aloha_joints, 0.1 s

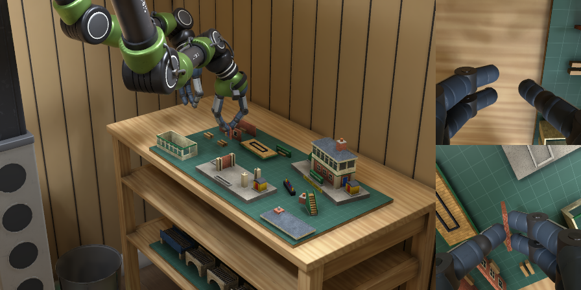R joints -35 19 69 -32 -69 -116, 543 41 104, -6 3 -100, -92 38 7, 0, tips 0 -10 145, 12 7 147, -12 7 147. L joints 13 22 62 38 -96 72, 574 269 92, 0 0 -100, -7 -100 0, 18, tips 0 18 145, 12 -17 147, -12 -17 147. Torso joints 845. Base. Camera -471 -1318 862, 53 73 -44, 81 -59 -1
[0.233, 0.382, 1.075, 0.665, -1.675, 1.262, 0.14, 0.000, 0.018, 0.145, 0.012, -0.017, 0.147, -0.012, -0.017, 0.147, -0.603, 0.324, 1.209, -0.556, -1.205, -2.033, 0.00, 0.000, -0.010, 0.145, 0.012, 0.007, 0.147, -0.012, 0.007, 0.147, 0.845, 0.000, 0.000, 0.000]

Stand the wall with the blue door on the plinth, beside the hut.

[0.233, 0.383, 1.072, 0.664, -1.674, 1.261, 0.14, 0.000, 0.017, 0.145, 0.012, -0.016, 0.146, -0.012, -0.017, 0.147, -0.540, 0.225, 1.405, -0.611, -1.463, -1.816, 0.00, 0.000, -0.004, 0.142, 0.012, 0.000, 0.144, -0.012, 0.002, 0.145, 0.845, 0.000, 0.000, 0.000]
